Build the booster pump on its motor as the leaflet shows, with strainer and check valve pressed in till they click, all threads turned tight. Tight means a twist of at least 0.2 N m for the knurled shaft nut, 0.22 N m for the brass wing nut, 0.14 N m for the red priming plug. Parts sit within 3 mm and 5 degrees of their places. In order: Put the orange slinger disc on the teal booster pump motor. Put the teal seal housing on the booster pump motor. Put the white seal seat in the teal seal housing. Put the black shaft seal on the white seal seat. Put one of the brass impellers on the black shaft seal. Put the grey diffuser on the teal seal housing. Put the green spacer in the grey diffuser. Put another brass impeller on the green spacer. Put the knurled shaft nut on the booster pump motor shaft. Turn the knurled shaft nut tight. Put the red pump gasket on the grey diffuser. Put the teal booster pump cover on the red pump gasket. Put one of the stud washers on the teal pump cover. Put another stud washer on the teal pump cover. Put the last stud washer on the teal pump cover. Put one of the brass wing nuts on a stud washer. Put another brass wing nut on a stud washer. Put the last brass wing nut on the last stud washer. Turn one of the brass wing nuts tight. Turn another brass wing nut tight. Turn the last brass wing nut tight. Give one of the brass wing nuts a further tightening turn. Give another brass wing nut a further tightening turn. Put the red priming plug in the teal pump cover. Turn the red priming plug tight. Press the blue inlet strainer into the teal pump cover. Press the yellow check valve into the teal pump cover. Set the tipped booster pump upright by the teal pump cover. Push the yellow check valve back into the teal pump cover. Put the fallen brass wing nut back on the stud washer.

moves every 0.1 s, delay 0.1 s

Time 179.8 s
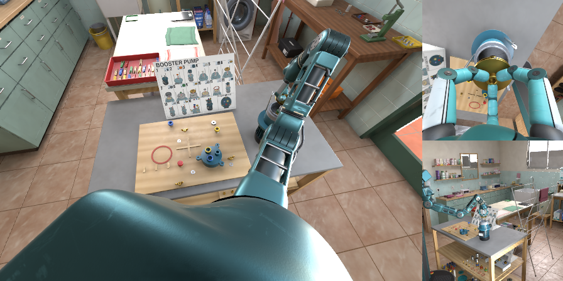C557 R571612368500600500498500400016t500484635i514508636m486508636e545598308 E534557

Ri485494490m515494489
R500502500i485494490m515494489
R500511500i485494490m515494489
R500520499i485495490m515494489
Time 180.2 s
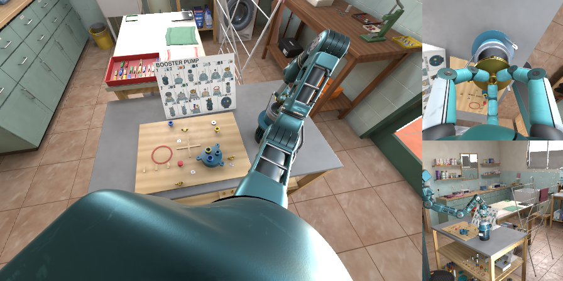C557 R571612368500600500498500400016t500484635i514508636m486508636e545598308 E534557

R499524499i485495490m515494489
R500523500i485495490m515494489
R500518500i485495490m515494489
R500511500t500507496i485495490m515494489
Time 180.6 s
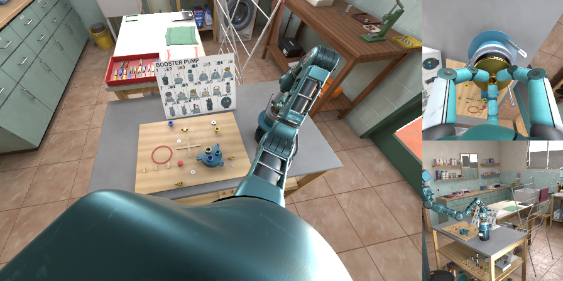C557 R571622368500600500498500400016t500484635i514508636m486508636e543604305 E534557

Ri485495490m515494489
R500501500i485495490m515494489
Ri485495490m515494489
Ri485495490m515494489
Ri485495490m515494489
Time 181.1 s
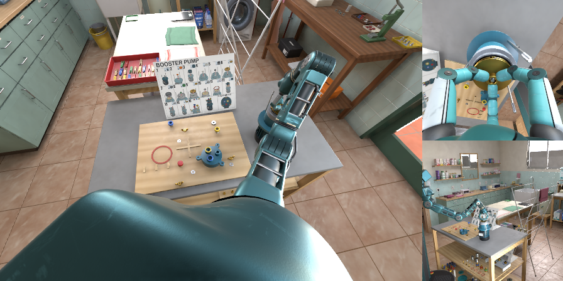C557 R571625368500600500498500400016t500484636i514508636m486508636e543606304 E534557

R499503500i485495490m515494489
R499507500i485495490m515494489
R500508500i485495490m515494489
R500506500i485495490m515494489
Ri485495490m515494489
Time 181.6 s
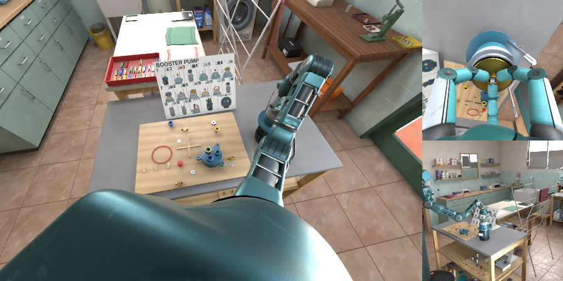C557 R570627368500600500498500400016t500484636i514508636m486508636e542607304 E534557

Ri485495490m515494489
Ri485495490m515494489
Ri485495490m515494489
Rt500505497i488496493m512496492
Rt500502499i496499498m504498498
Rt500499500i501500500m499500500
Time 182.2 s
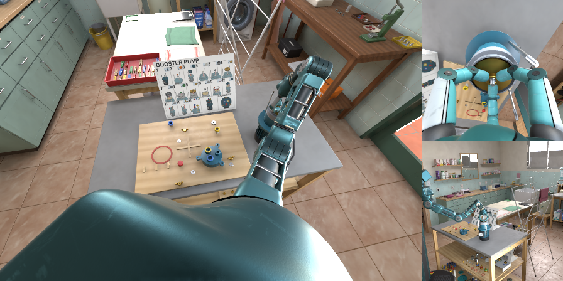C557 R570628368500600500498500400016t500484636i514508636m486508636e542607303 E534557

Rt500499500
Rt500498500i502501500m498501500
Rt500498500i502501500m498501500
Rt500497500i502501500m497501500
Ri502501500
hold
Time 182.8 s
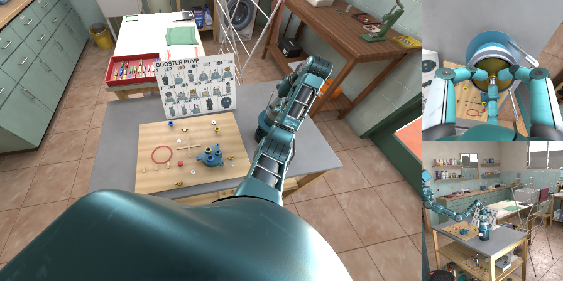C557 R570628368500600500498500400022t500481636i517510636m483510636e542607303 E534557

hold
R500499500
R500489500
R500477500
R500464500
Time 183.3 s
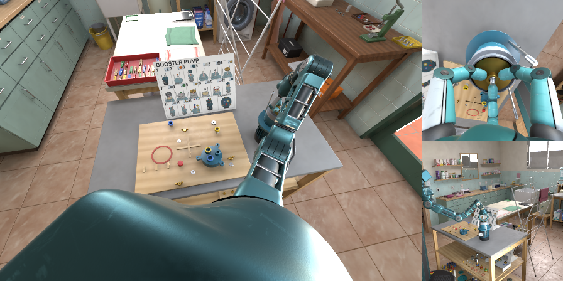C557 R570627368500600500498500400025t500479636i518510636m482510636e543606304 E534557

R500458499
R500463499
R500474500
R500486501
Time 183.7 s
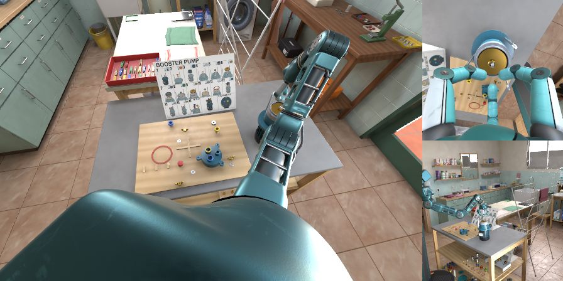C557 R570610368500600500498500400025t500479636i518510636m482511636e545597308 E534557

R500495500
hold
hold
Rt500499501i501500501m499500501
Rt500492507i507504507m493504507
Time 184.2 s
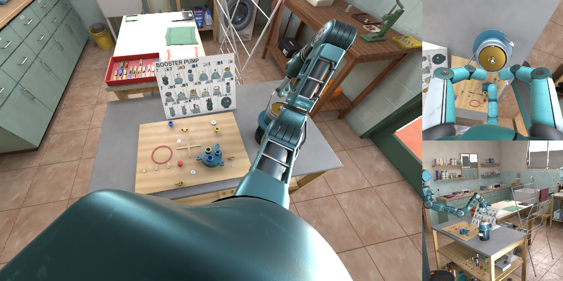C557 R570607368500600500498500400025t500479636i518510636m482511636e546595309 E534557

Rt500477515i523513516m477513516
Rt500457517i539523517m461522517
Rt500451510i546527509m454527509
Rt500463503i532518502m468518502
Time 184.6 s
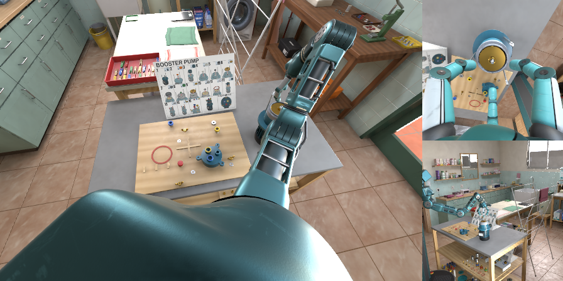C557 R571607368500600500498500400089t500448654i546526654m454526654e546595309 E534557

Rt500477497i519511497m481511497
Rt500489498
hold
hold
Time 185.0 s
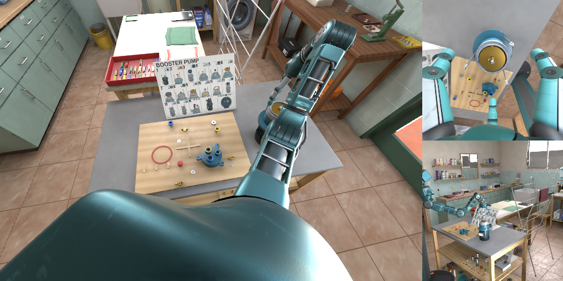C557 R571607368500600500498500400148t500416653i572541653m428541653e546595309 E534557

hold
R495500502500499500500t500506500i497498500m503498500
R489500504500498500500t500512500i492496500m508496500
R483500506500497500500t500512500i489494500m511494500
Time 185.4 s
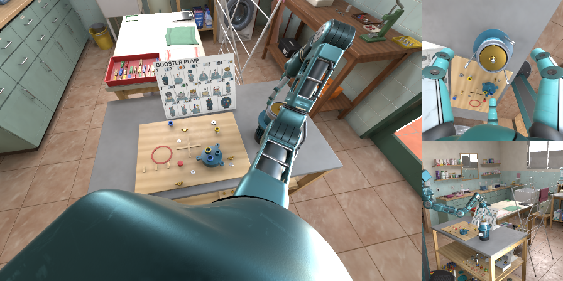C557 R569607368500600500499500400146t500419653i571541652m429541652e545595309 E534557

R479500507500497500500t500510500i490494500m510494500
R475500508500496500500t500506500i490494500m510494500
R472500509500495500500t500505500i490494500m510494500
R470500510500495500500t500505500i490494500m510494500
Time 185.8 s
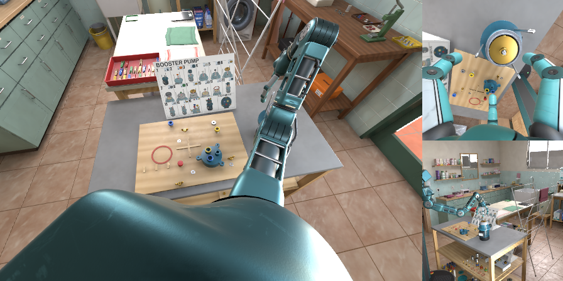C557 R560607371500600500504500400118t500431653i558533652m442533653e541596311 E534557

R470500510500495500500t500506500i490494500m510494500
R470500510500495501500t500507500i490494500m510494500
R470500510500495501500t500508500i490494500m510494500
R469499510500495500500t500509500i490494500m510494500
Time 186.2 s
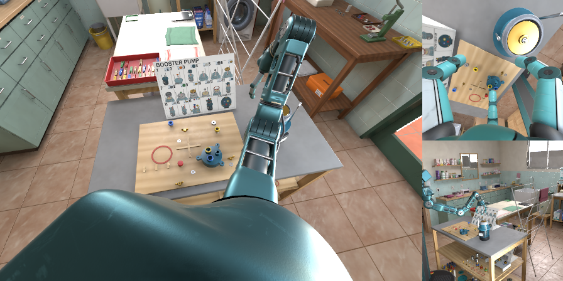C557 R549607375500600500511500401098t500437653i547527652m453527652e534596314 E534557

R470500510500495500500t500509500i490494500m510494500
R470503510500494500500t500509500i490494500m510494500
R472507510500494500500t500509500i490494500m510494500
R475514508500494500500t500512500i489494500m511494500
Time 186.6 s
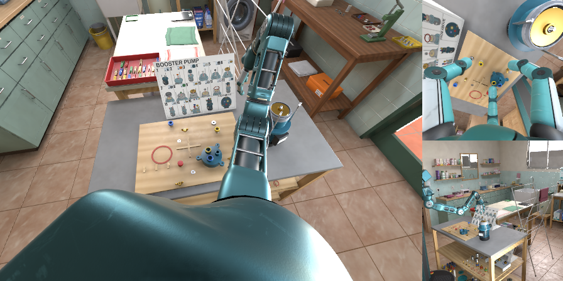C557 R534608380500600500520500402070t500450653i534520653m466520653e526596317 E534557

R478520507500495500500t500512500i491495500m509495500
R482525506501496501500t500513500i495497500m505497500
R484526505501497501500t500513500i497498500m503498500
R485528504500497500500t500503499i496498499m504497499
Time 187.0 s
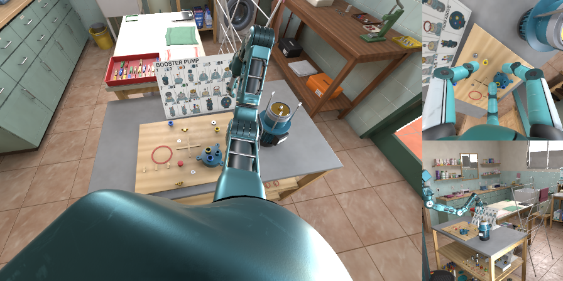C557 R526615382500600500526500403047t500462653i525514653m475514653e521600316 E534557

R485528505500497500500t500507497i489494496m511494496
R486528505500498500500t500502500i499500500m501500500
R486528504500498500500t500509498i494496497m506496497
R486528504500498500500t500499501i505503502m494503502
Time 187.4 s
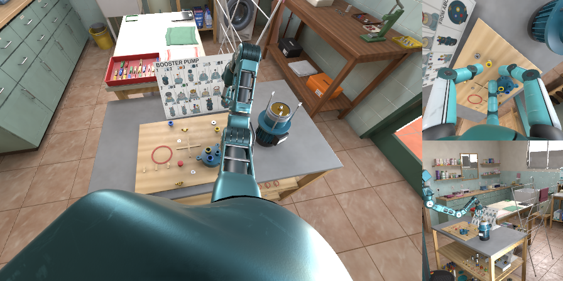C557 R519629385500600500530500405032t500471652i519511651m481511651e517606313 E534557

R487529504501498500500t500500501
R487529504501498500500
R486529504500498500500
R487528504500498500500
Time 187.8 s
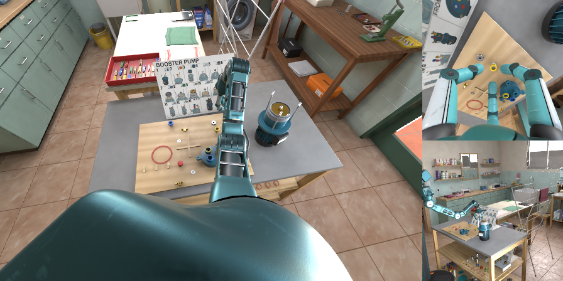C557 R513641386500600500533500406037t500472653i523513652m477513652e513611311 E534557

R487528504500498500500
R487528504501498500500
R487529504501498500500
R488528504
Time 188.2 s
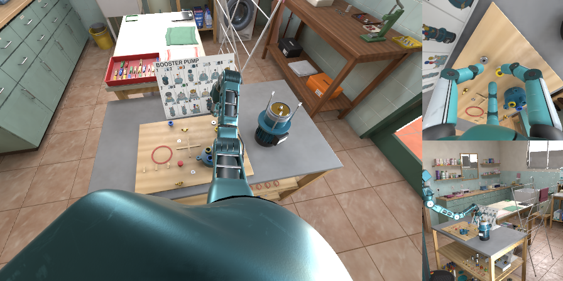C557 R507653388500600500536500407038t500472653i523513652m476514652e510614309 E534557

R488526504500498500500
R490523503
R491519503
R493515502501499500500
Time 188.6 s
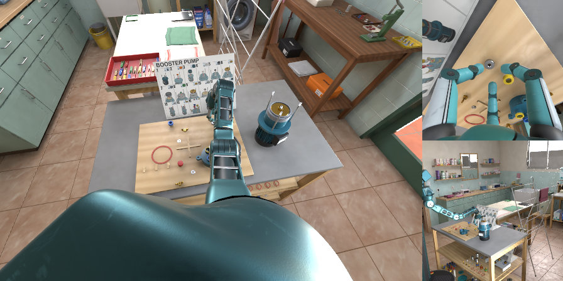C557 R503664390500600499538499407038t500472653i523513652m476514652e507615308 E534557

R495510501
R498506500
hold
hold
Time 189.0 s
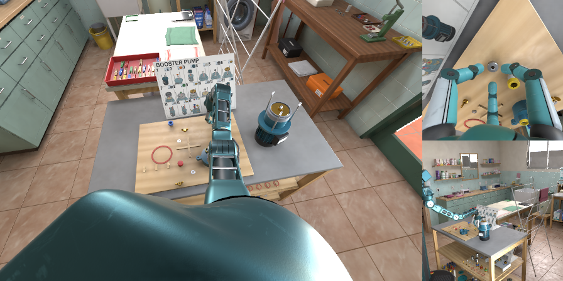C557 R501668390500600500539500408038t500472653i523513652m476514652e506616308 E534557

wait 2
R500510500
R500519500
R500521500
R500515500
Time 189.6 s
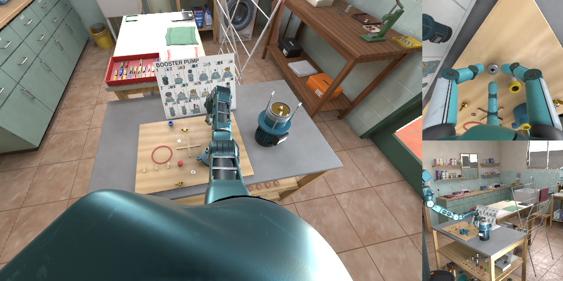C557 R501672390500600500538500408038t500472653i523513652m476514652e506616308 E534557

R500508500
hold
hold
Rt500503500i498499500m502499500
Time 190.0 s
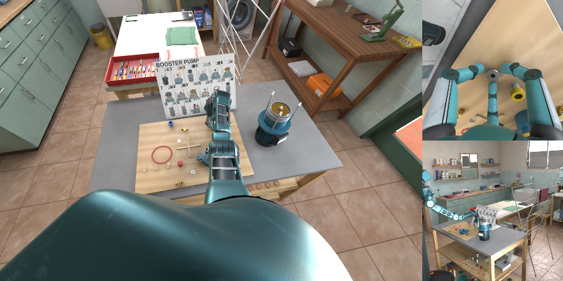C557 R501676390500600500538500408038t500472653i523513652m476514652e506616308 E534557

Rt500505500i496498500m504498500
Rt500506500
Rt500506500i496498500m504498500
Rt500505500i496498500m504498500
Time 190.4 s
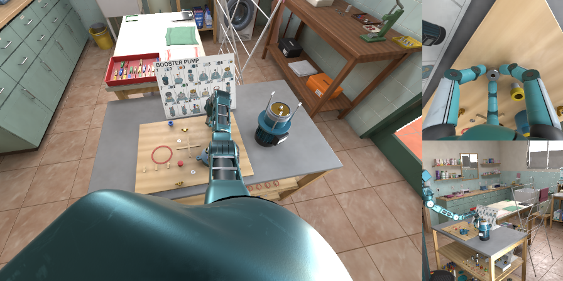C557 R501676390500600500538500408030t500477653i520511652m479512652e506616308 E534557

Rt500505500i496498500m504498500
Rt500505500i496498500m504498500
Rt500503500i499500500m504498500
Rt500504498i496498498m504498498
Rt500508496i489494495m510494495
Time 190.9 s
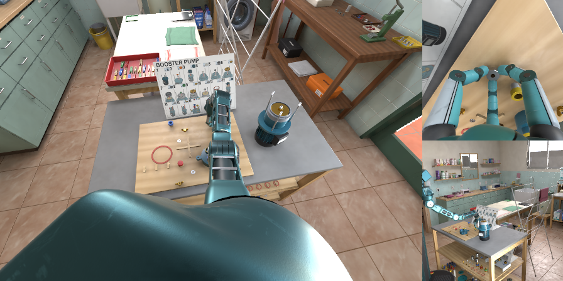C557 R501676390500600501538500408022t500482653i517510653m483510653e506616308 E534557

Rt500513493i483490491m515491491
Ri483490491m516491491
Ri484491491
hold
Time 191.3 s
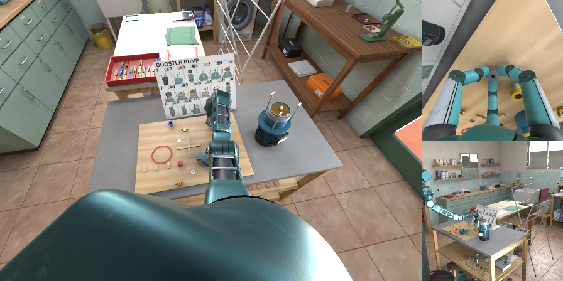C557 R501676390500600500538500408019t500483652i515509652m484510652e506616308 E534557

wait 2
R500499500
R500494500e501492501
R500487500e501484501
R500480501e501478501
R500475500e501478501
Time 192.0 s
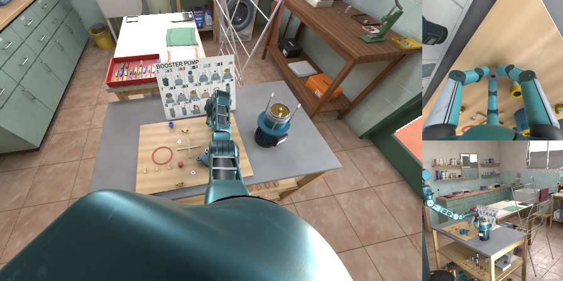C557 R501676390500600500538500408019t500483652i515509652m484510652e506616308 E534557

R500470500e501478500
R500473500e501478500
R500476500e501478501
R500478500e501478501
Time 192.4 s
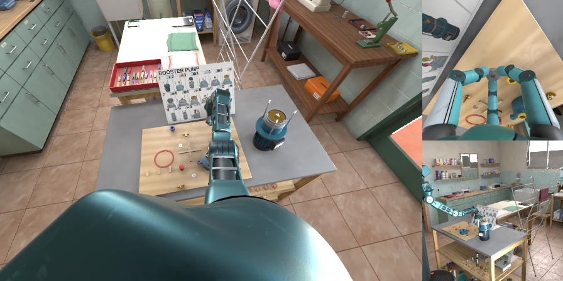C557 R501674390500600500538500408019t500483652i515509652m484510652e506616308 E534557

R500478500e501478500
R500479499e501478500
R500478499e501477500
R500478500e501477501
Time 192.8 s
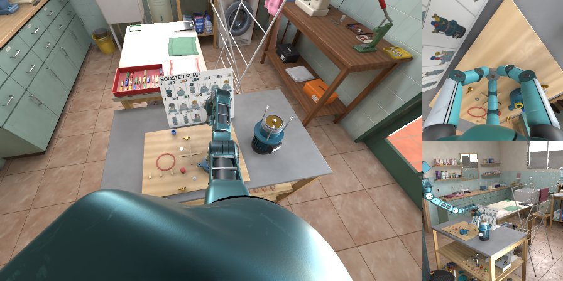C557 R501674390500600500538500408019t500483652i515509652m484510652e506616308 E534557

R500478500e501477501
R500479500e501477501
R500484500e501477501
R500491500e501485501
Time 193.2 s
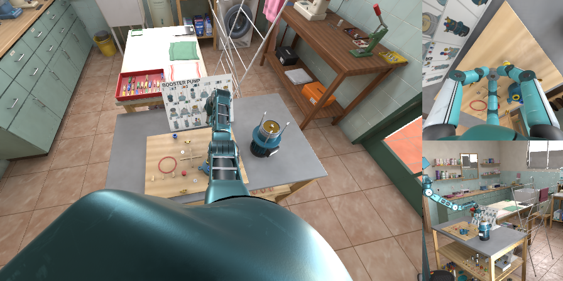C557 R501675390500600500538500408019t500483652i515509652m484510652e506615308 E534557

Re501495501
hold
hold
hold
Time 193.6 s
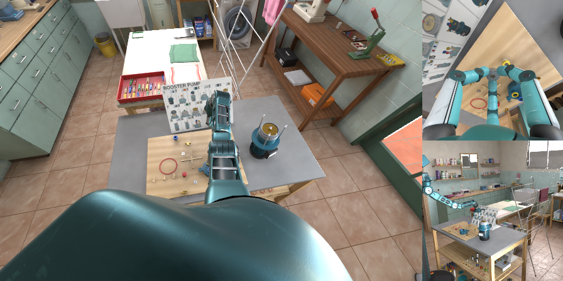C557 R501677390500600500538500408019t500483652i515509652m484510652e506616308 E534557

hold
R510492496500496500500
R521483493500493500500
R532475490500489501500
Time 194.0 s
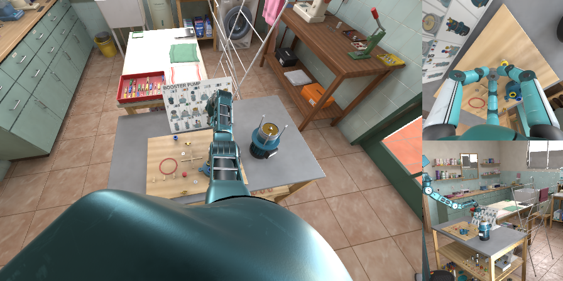C557 R504674389500600500542500409019t500483652i515509652m484510652e507616307 E534557

R539471488499486501500
R544468486499485500500i484492492m516491491
R545466486500484500500i484492492
R544466486500483500500i484492492
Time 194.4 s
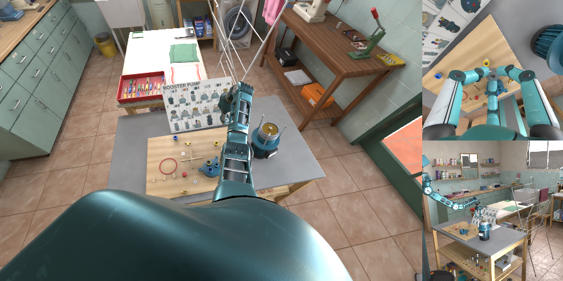C557 R520662384500600500559500419019t500483652i515509652m484510652e516617306 E534557

R544467486499483500500i484492491
R545468486499483500500i484492491
R547470486499483500500i484492491
R549475484499483500500i484493492
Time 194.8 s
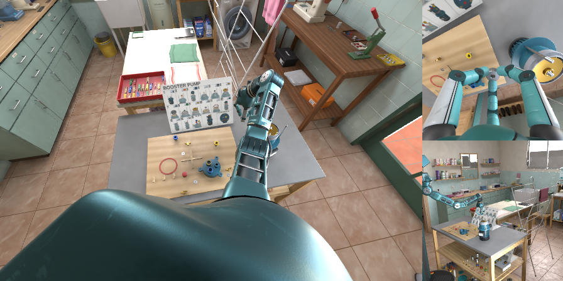C557 R539648378500600501577500437019t500483652i515509652m484510652e529611307 E534557

R551482483499483500500i484493492
R551493483499483500500i484493492
R548501484500484500500i484493492
R539505486500487500500i484493492
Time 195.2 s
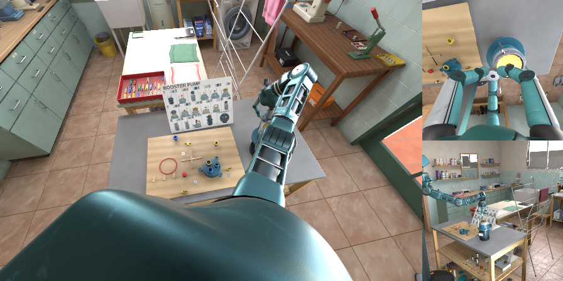C557 R560643371500600500591500458019t500483652i515509652m484510652e543600308 E534557

R527505490500490500500i484493492
R514503495i484493492
R504500499i484493492
Ri484493492
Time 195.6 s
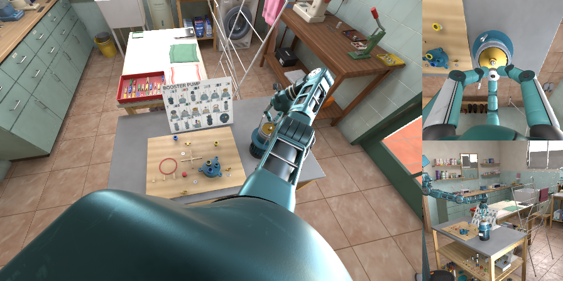C557 R570645368499600500595501469019t500483652i515509652m484510652e550590308 E534557

Ri484493492
R500502500i484493492
R500510500i484493492
R500518500i484493492
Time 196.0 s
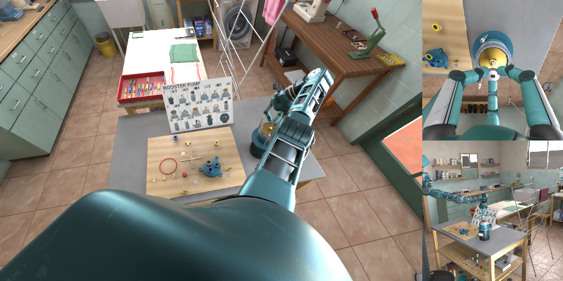C557 R570645368500600500595500469019t500483652i515509652m484510652e550590308 E534557

R500520500i484493491
R500517501i484493491
R500512501i484493491m517490490
R500508500i484493492
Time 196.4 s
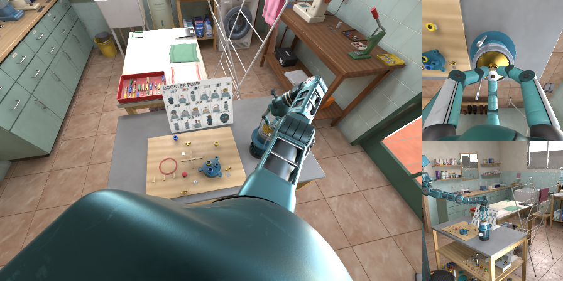C557 R570653368500600500595500468019t500483652i515509652m484510652e551589308 E534557

R500504500i484493492
Ri484493492m516490491
R500500500i484493492
Ri484493492
R500500500500501500500i484493492
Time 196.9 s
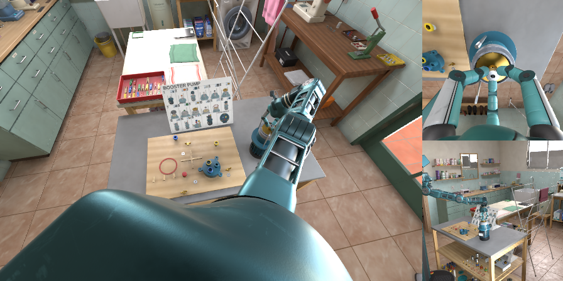C557 R570655368500600500595500469019t500483652i515509652m484509652e551589308 E534557

R500500500500508500500i484493492
R500500500500515500500i484493492
R500500500500519500500i484493492
R500500500500520500500i484493492
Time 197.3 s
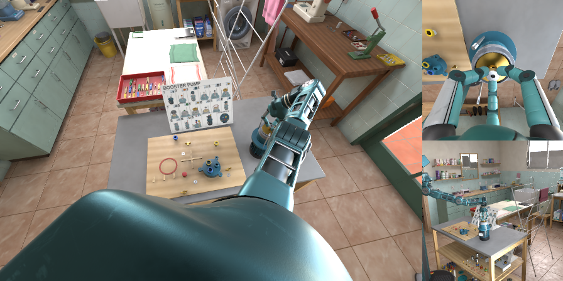C557 R570655368500600500591500458019t500483652i515509652m484509652e549595306 E534557

R500500500500519500500i484493492
R500500500500519500500i484493491
R500500500500520500500i484493491
R500500500500520500500t499511495i484493491
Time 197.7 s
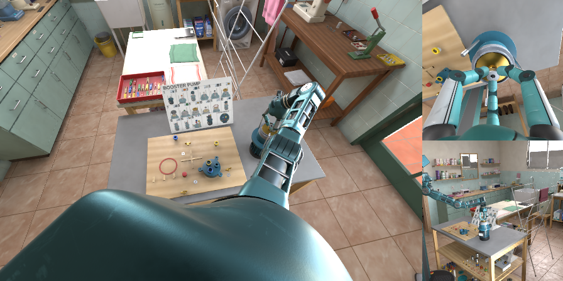C557 R570655368500600500575500434019t500483652i515509652m484509652e547605302 E534557

R500500500500519500500i484494492
R500500500500518500500i484494491m517490490
R499500500500511500500i484494492
Ri484494492
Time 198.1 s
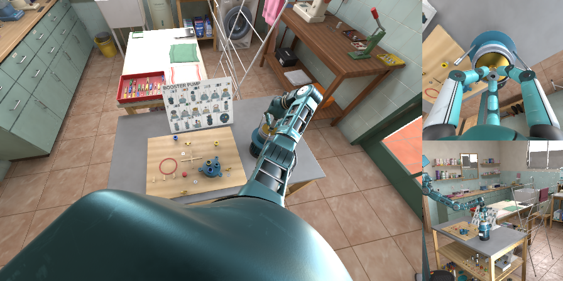C557 R570655368499600500554500416019t500483652i515509652m484509652e545611300 E534557

Ri483493492
Ri483494492m516490491
Rt500508496i487495494m512493493
R500501500t500503499i495498498m504497498
R500502499500496500500t500499500i501500500m499500500
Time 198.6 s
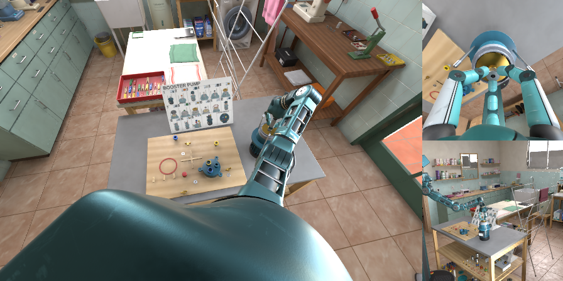C557 R570655368500600500551500414019t500483652i516509652m484510652e544611299 E534557

R500502499500480500500t500499500
R500502499500464500500t500498500i502501500m499501500
R500501500500463500500t500498500i502501500m498501500
R500500500500469500500m497502500
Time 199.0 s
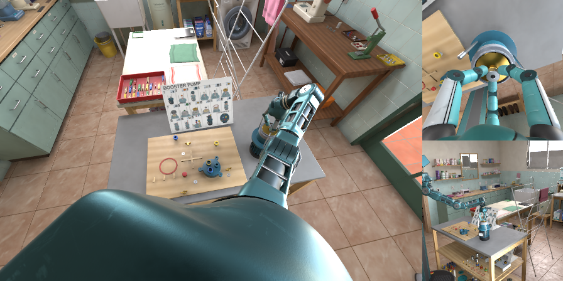C557 R570656368500600500577500437024t500480653i518510652m482510652e547606302 E534557

R501499500500472500500
R500499500500479500500t500498500
R499499500500490500500m501500500
Rt500498500i501500500m501500500
